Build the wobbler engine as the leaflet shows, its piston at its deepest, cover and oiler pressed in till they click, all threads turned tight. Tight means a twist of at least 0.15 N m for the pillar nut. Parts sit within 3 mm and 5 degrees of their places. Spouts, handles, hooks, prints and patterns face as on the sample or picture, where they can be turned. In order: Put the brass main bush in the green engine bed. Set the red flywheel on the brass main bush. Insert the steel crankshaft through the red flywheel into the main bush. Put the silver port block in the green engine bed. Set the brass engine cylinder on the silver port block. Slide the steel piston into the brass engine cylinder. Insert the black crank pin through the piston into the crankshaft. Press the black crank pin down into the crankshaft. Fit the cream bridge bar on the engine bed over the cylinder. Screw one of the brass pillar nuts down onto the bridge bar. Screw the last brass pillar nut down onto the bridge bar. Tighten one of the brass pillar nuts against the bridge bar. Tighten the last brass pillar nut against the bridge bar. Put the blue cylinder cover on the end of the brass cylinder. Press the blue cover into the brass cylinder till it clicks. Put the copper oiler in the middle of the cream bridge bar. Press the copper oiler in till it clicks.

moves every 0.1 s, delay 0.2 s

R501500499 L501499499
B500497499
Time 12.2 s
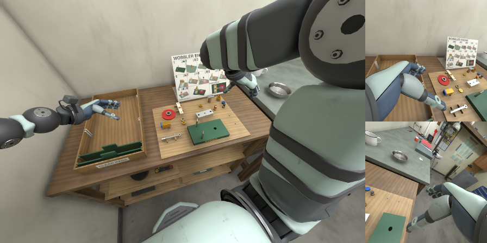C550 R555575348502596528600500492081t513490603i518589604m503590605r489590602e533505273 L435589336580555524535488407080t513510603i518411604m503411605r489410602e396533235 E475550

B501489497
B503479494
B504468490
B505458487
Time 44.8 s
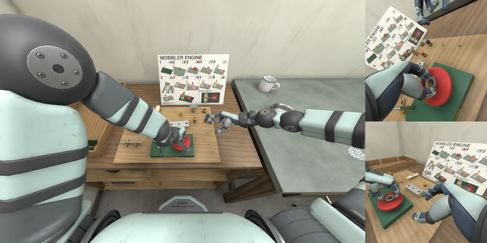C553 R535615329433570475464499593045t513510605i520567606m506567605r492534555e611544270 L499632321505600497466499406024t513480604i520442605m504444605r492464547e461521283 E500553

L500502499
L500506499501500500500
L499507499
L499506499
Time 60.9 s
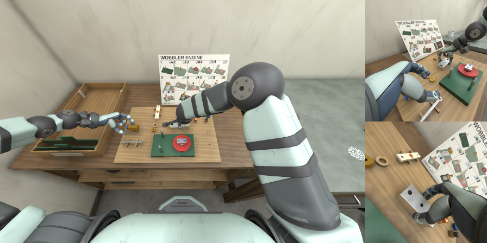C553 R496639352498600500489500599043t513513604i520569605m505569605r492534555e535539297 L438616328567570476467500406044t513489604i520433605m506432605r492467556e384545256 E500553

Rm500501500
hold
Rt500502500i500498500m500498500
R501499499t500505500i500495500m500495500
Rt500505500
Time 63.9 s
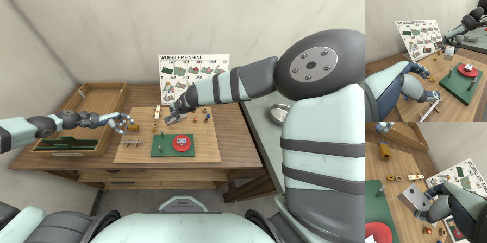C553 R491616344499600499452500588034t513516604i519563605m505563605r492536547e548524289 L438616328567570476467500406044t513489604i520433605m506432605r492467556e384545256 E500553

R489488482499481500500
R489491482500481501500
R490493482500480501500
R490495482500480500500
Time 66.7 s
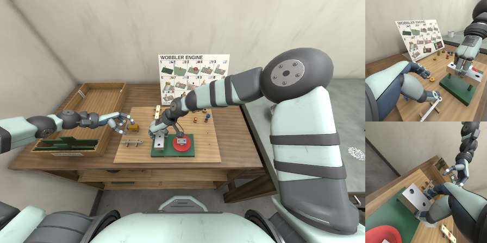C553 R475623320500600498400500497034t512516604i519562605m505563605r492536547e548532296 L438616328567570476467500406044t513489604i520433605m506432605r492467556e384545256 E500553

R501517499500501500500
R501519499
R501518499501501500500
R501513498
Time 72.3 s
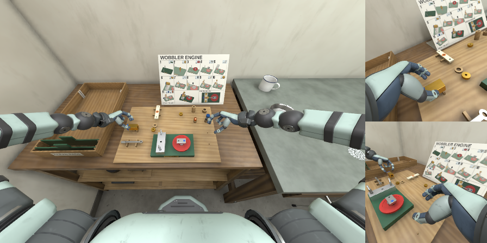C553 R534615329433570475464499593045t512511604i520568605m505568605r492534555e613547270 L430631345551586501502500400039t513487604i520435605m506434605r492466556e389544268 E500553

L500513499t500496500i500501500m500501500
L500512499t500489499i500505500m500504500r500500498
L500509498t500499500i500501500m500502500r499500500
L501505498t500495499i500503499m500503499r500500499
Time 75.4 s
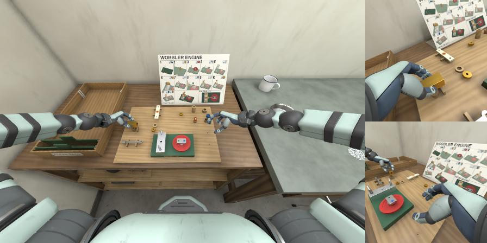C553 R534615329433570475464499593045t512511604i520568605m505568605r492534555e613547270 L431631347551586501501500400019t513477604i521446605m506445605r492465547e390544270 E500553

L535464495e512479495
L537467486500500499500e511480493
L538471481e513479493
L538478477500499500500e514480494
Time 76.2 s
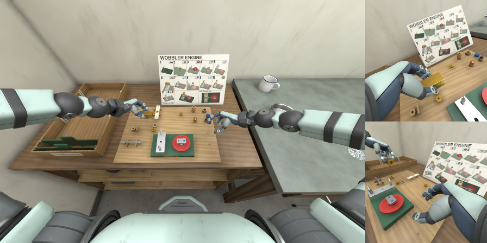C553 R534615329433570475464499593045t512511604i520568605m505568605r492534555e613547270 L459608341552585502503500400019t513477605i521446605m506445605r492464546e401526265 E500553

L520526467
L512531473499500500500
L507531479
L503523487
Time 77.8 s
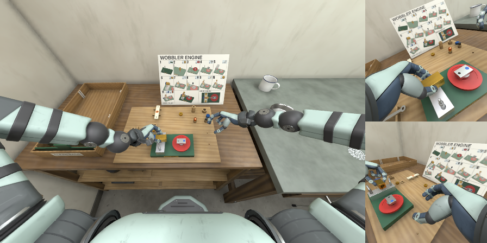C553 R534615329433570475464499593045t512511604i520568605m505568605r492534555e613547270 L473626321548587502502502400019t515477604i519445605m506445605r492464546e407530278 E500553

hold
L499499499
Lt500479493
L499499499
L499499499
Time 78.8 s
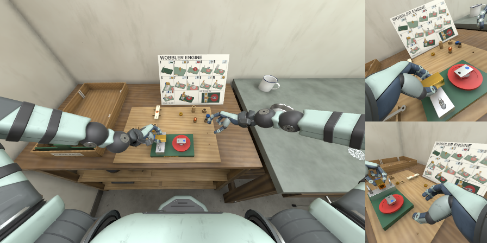C553 R534615329433570475464499593045t512511604i520568605m505568605r492534555e613547270 L473626321549587502502502400019t513477604i519445605m506445605r492464546e407530278 E500553

L499503499
hold
hold
hold
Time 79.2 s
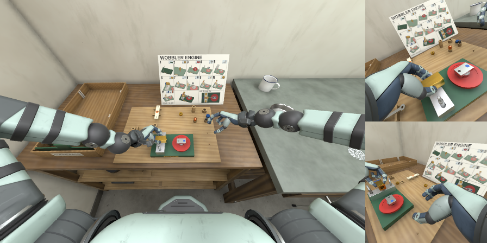C553 R534615329433570475464499593045t512511604i520568605m505568605r492534555e613547270 L473628321548588502502501400019t513477605i519445605m506445605r492464546e408531279 E500553

L499502499
L499506499500500501500
L500507499
L500505499
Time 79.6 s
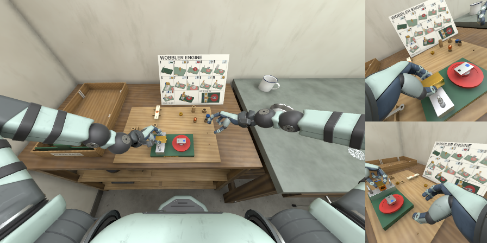C553 R534615329433570475464499593045t512511604i520568605m505568605r492534555e613547270 L473628321548588502502502400019t513477605i519445605m506445605r492464546e408532280 E500553

hold
L499500499
hold
hold
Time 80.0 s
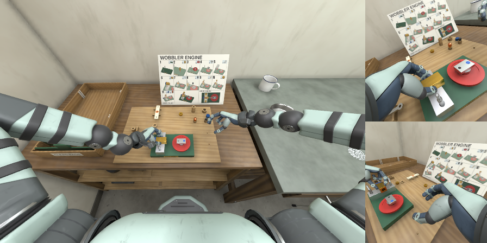C553 R534615329433570475464499593045t512511604i520568605m505568605r492534555e613547270 L473631321547588502502501400019t513477605i519445605m506445605r492464546e408534282 E500553

Lt501483495i500508498m499508497
Lt500494498i500503499m500503499
Lt500501500i500499500m500499500
hold
Li499499500m500499500
Lt500501500
Lt500502500i500497500m500497500
Lt500506500i500494500m500494500r500501503
Lt500505500i501494500r500502505
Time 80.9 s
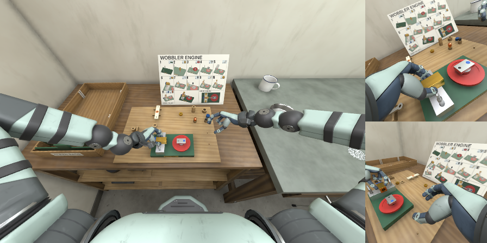C553 R534615329433570475464499593045t512511604i520568605m505568605r492534555e613547270 L473631321547588502502501400024t513480605i519443605m506443605r492464546e408534282 E500553

Lt500503500i501497500r500502506
Lr500501505
Lr500500504
hold
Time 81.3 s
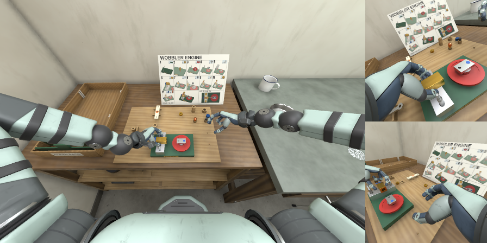C553 R534615329433570475464499593045t512511604i520568605m505568605r492534555e613547270 L473631321547588502502501400034t513484605i520437605m506437606r492466552e408534282 E500553

Lt500499500
Lr500500501
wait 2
L498496499
L496491499t500498500i500502500m500502500
L494484500t500499500i500501500m500501500
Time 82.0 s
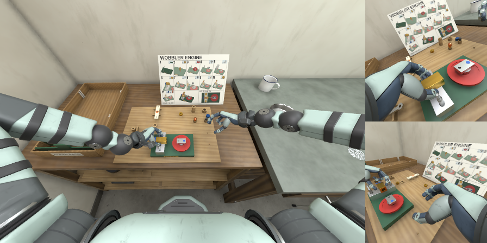C553 R534615329433570475464499593045t512511604i520568605m505568605r492534555e613547270 L473631321547588502502501400034t513484605i520437605m506437606r492466555e408534282 E500553

L493478503500500501500t500492499i500504500m499504499r500500499
L491470511500500503500t499499500i500501500m500502500r500499500
L489465518500500505500t500496499i500502499m500502499r500499500
L482468522500500508500t501487497i499507499m500507498r500500499
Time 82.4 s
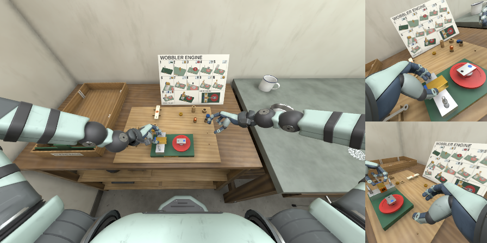C553 R534615329433570475464499593045t512511604i520568605m505568605r492534555e613547270 L471625322547588502502502400030t513482605i520439605m505439605r492466555e407529276 E500553

L472476524499500511500t500501500i500501500m500501500r500501500
L464491520499500513500m500499501
L459506514500500514500r500500501
L459520505500500514500t500503501e495507506
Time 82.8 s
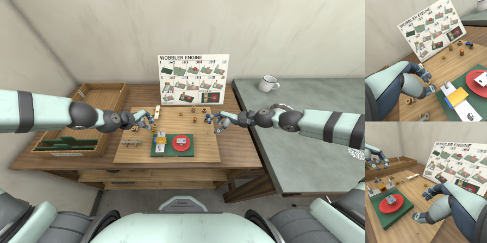C553 R534615329433569475464499593045t512511604i520568605m505568605r492534555e613547271 L462612331536593501501501400016t513473603i519444605m505444604r492466555e410519266 E500553

L462528497500500513500e494510510
L466532489500500512500e495510511
L472532483500500512500e496510512
L481528477500500510500e497509510
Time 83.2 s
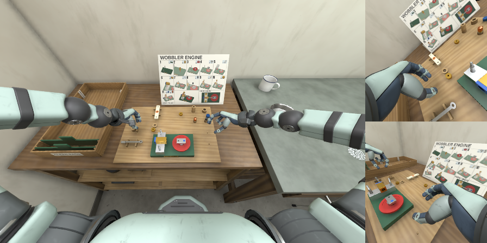C553 R534615329433570475464499593045t512511604i520568605m505568605r492534555e613547270 L445619334517599501501501400026t513480605i520442605m505441605r492466556e409521267 E500553

L489522475500500507500
L495516483
L498510493500499501500
L500505498
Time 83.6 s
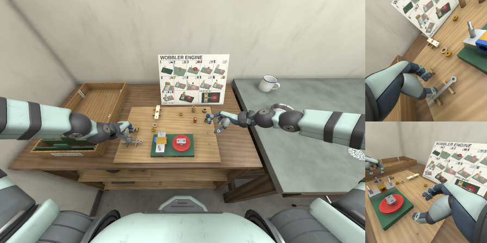C553 R534615329433570475464499593045t512511604i520568605m505568605r492534555e613547270 L436631326502600501501501400026t513480605i520442605m505441605r492466556e407524270 E500553

hold
hold
hold
hold
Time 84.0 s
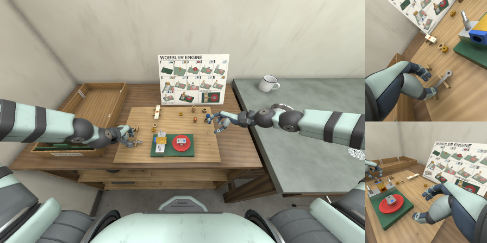C553 R534615329433570475464499593045t512511604i520568605m505568605r492534555e613547270 L435634324502600500502500400026t513480605i520442605m505441605r492466556e407526272 E500553

hold
L500505500500501500500
L500510500t500498500i500501500m500502500
L500514500t500496499i500501500
L500515500t500492498i500502500m500503499r500500498
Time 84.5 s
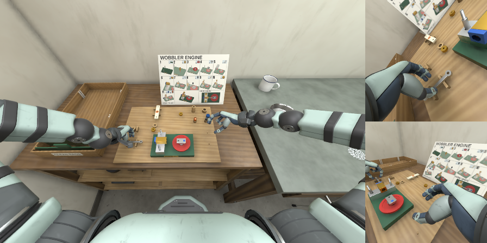C553 R534615329433570475464499593045t512511604i520568605m505568605r492534555e613547270 L435636324501600500501500400026t513480605i520442605m505441605r492466556e407527273 E500553

L500512500t500499500m500501500r500500499
L500507499r500500501
Lt500503501r500500501
hold
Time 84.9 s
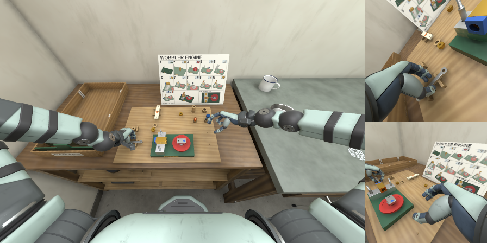C553 R534615329433570475464499593045t512511604i520568605m505568605r492534555e613547270 L435641324502600500501500400019t513475604i520443605m505444605r492466555e406531277 E500553

Lt500501500
L500500499t500497500i500502500m500504500
Lt500495500i500504500m500505500
Lt500495500m500505500
Lt500495500i500504500m500505500
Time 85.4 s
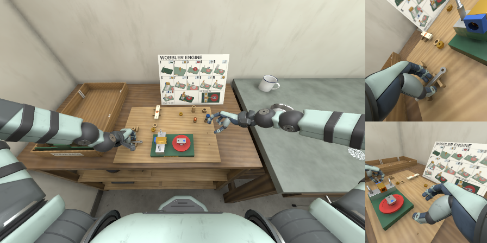C553 R534615329433570475464499593045t512511604i520568605m505568605r492534555e613547270 L435642324502600500501500400018t513476605i520445605m505446605r492466556e406532278 E500553

Lt500495500i500504500m500505500
Lt500495500i500504500m500505500
Lt500495500i500504500m500505500
Lt500500499i500504500m500500499
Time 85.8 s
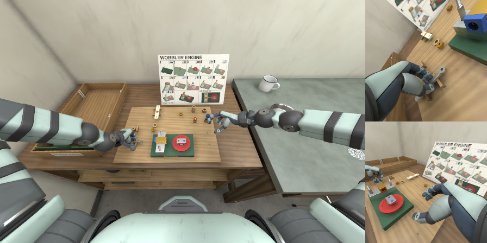C553 R534615329433570475464499593045t512511604i520568605m505568605r492534555e613547270 L436642324502600500501500400007t513471605i520450605m505452606r492466556e406532278 E500553

Lt500500499m500500499
Lt500493498i500501499m500504498
Lt501488497i499502499m499506498r500500498
Lt501485495i499503498m499507497
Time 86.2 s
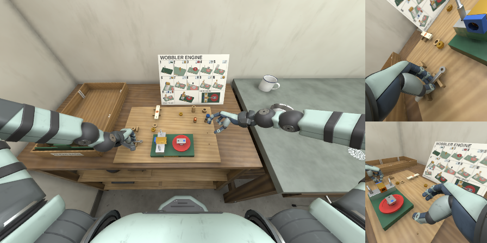C553 R534615329433570475464499593045t512511604i520568605m505568605r492534555e613547270 L435642324502600500501500400006t513471605i520453606m506452605r492466556e406532278 E500553

Li499505498m499507497r500500497
Lt501488496
Lr500500498
Lr500500498
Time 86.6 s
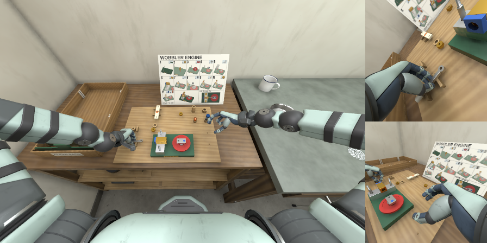C553 R534615329433570475464499593045t512511604i520568605m505568605r492534555e613547270 L435642324502600500501500400003t513468604i520451605m505453605r492466553e406532278 E500553

hold
Lr500500498
hold
Lt500488496r500499498
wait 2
L499494499r500499498
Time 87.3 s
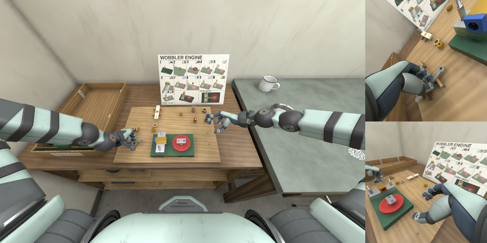C553 R534615329433570475464499593045t512511604i520568605m505568605r492534555e613547270 L435642324502600500501500400003t513469605i520452605m505453605r492465549e406532278 E500553

L501486499
L507475499500501500500
L514465498
L526463497500501500500
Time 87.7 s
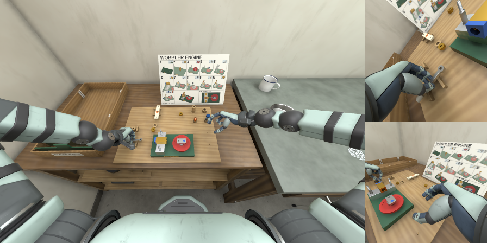C553 R534615329433570475464499593045t512511604i520568605m505568605r492534555e613547270 L436638324502600500501500400003t513469605i520452605m505453605r492464547e407530276 E500553

L538466496
L546473497500501499500
L550480497500502499500
L552487497
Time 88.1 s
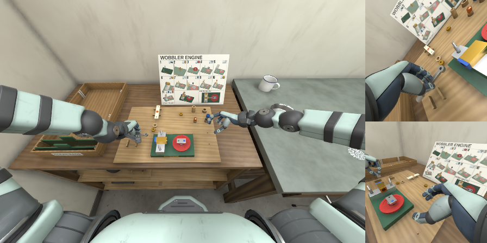C553 R534615329433570475464499593045t512511604i520568605m505568605r492534555e613547270 L449623324502600500499500400003t513469605i520452605m505453606r492464547e419517271 E500553

L553491496500501499500
L554496496500501499500
L554500496500502499500e547502505
L553506496e545508508
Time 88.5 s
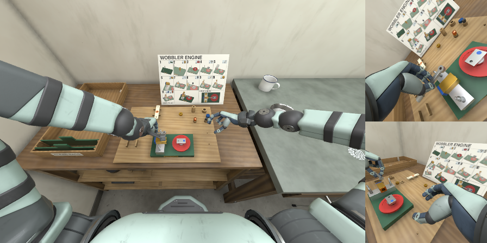C553 R534615329433569475464499593045t512511604i520568605m505568605r492534555e613547270 L472619323504600500497500400003t513469605i520452605m505453606r492464547e441511270 E500553

L550511496500502498500e538514514
L539521497e528521522
L525527497500502498500e523524524
L508522498e514517517
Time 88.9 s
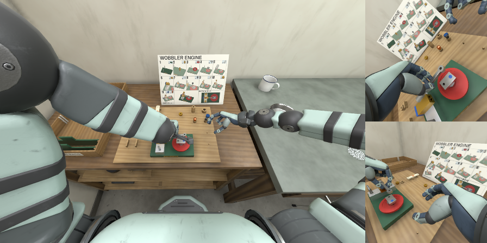C553 R534615329433569475464499593045t512511604i520568605m505568605r492534555e612547271 L495623321505600499494499400003t513469605i520452605m505453606r492464547e460514274 E500553

L495512498e504509510
L493504498e498504505
Le498502502
Lm500508496
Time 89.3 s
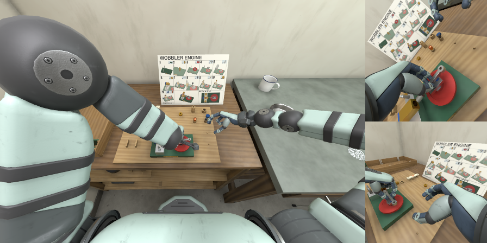C553 R534615329433569475464499593045t512511604i520568605m505568605r492534555e612547270 L498631320506600499492499400003t513469605i520452605m505453605r492464547e466520280 E500553

hold
hold
L497499499500499503500e502502501
L495499498500499505500e504502501
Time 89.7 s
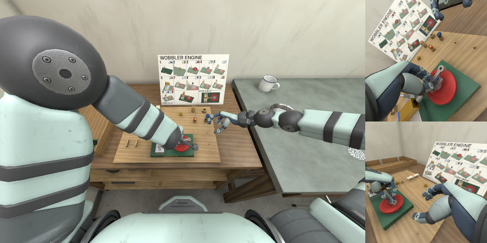C553 R534615329433569475464499593045t512511604i520568605m505568605r492534555e613547270 L498631321506600499492499400003t513469605i520452605m506453605r492464547e465520281 E500553

L497499498500499504500e503502501
hold
hold
hold
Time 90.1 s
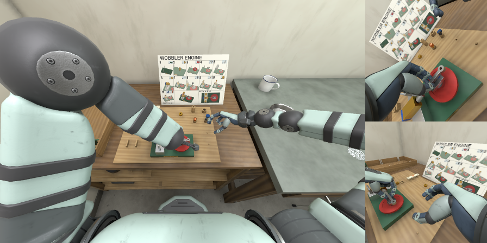C553 R534615329433569475464499593045t512511604i520568605m505568605r492534555e613547270 L497631320501600499494499400003t513469605i520452605m506453605r492464547e466521281 E500553

L496500499
L493500499
L493500499
L494500499
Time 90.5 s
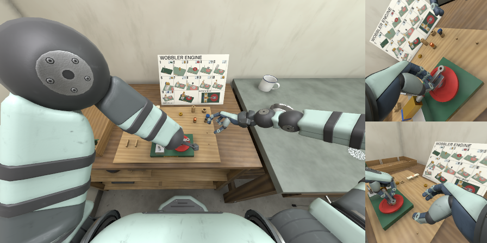C553 R534615329433569475464499593045t512511604i520568605m505568605r492534555e612547270 L496631320501600499494499400003t513469605i520452605m506453605r492464547e466521281 E500553

L496499499
hold
hold
hold
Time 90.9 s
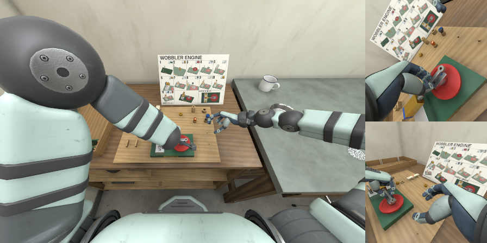C553 R534615329433570475464499593045t512511604i520568605m505568605r492534555e613547270 L494631320501600499494499400003t513469605i520452605m506453605r492464547e465521281 E500553

L495500499
L490500499
L486500499500501501500
L485500499
L487501499500500503500
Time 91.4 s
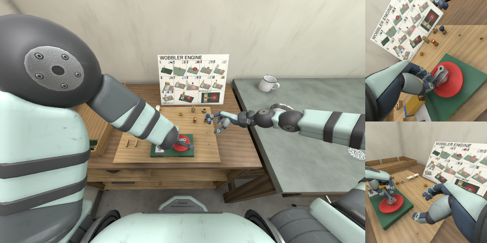C553 R534615329433569475464499593045t512511604i520568605m505568605r492534555e612547270 L491631321501600499494499400003t513469605i520452605m506453605r492464547e463520282 E500553

L489501499500499504500
L490500499
L491499499
L494500499
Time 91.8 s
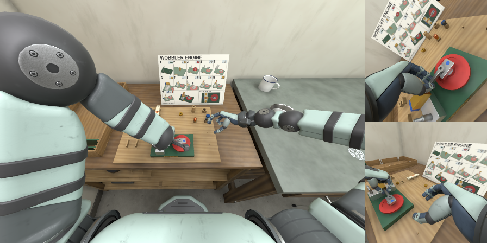C553 R534615329433569475464499593045t512511604i520568605m505568605r492534555e613547270 L486632321496600499494498400003t513469605i520452605m506453605r492464547e462520282 E500553

L496500499
hold
hold
R500501504501499498500t500502500i500498500m500498500 Lt500491497i499503499m499506497
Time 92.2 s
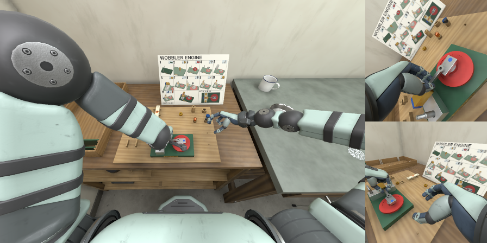C553 R534615329433570475464499593045t512511604i520568605m505568605r492534555e613547270 L484632321496600499494498400003t513469605i520452605m506453605r492464547e460520282 E500553

R499503510503496496500t500505500i500495500m500495500 Lt500497499i500501500m500502499
R498504517506493493500i500495500m500495500 Lt500501500i500499500m500499500
R498506522508490491500t500505500i500495500m500495500
R497506524509488489500t500501500i500499500m500499500 Li500499500m500499500
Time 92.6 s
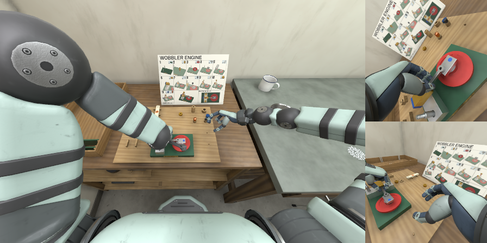C553 R534616332436573474460497592039t512514605i520565605m505565605r492534555e611546273 L484632321496600499494498400005t513470605i520452605m506453605r492464547e460520282 E500553

R497505523509488489500t501507499i500497500m500496499 L499499499t500501500i500499500m500499500
R498504522510488489500t500501500i500499500m500498500 L500495499t500503500i500497500m500497500
R498504520510488489500t500503500i500498500m500498500 L500489499t500502500i500499500
R497505519510488489500t501513497i499493498m500493498r500500498 L498483499500501499500t500504500i500496500m500495500r500501501
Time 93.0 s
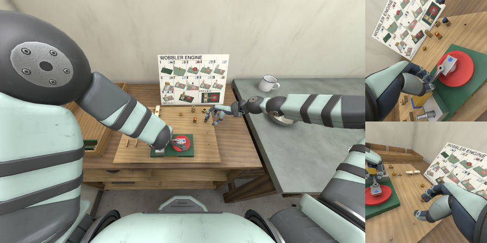C553 R534619343453585475445493583030t513519604i520561605m505561605r492534555e602543282 L484632320496600498494498400008t513471605i520450605m506452606r492464547e460520282 E500553

R497505518510488489500t499500500i500499500m500501500r500500501 L495477499500502497500t500506500i500493500m500493500r500501504
R497506517509488489500t500497500m500502500r500500501 L485472500500503494500t500509500i500489500m500490500r500502505
R497506516509488489500i501504501m500504501r500500501 L473470502500504491500t500510500i500488501m500489500r500501505
R497507516510488489500 L463479503499505489500t500511500i500488501m499489500r500501505
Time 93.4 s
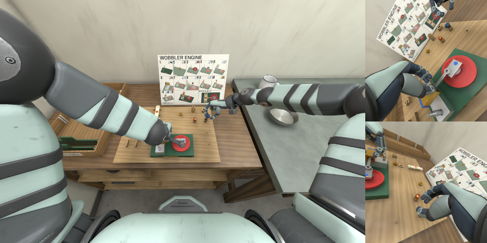C553 R534622352472594482429492570022t513524603i519557605m505558604r492534555e592541289 L483623321499600499492499400019t513476605i520444605m506445605r492465549e454515277 E500553

R497508514510488488500i500501500 L459491503499506489500i500493500
R498511511510489488500 L468504502500504492500i500498500r500500502
R499513508509489490500 L481512500500502496500
R501513504505493494500 L492512499500501499500
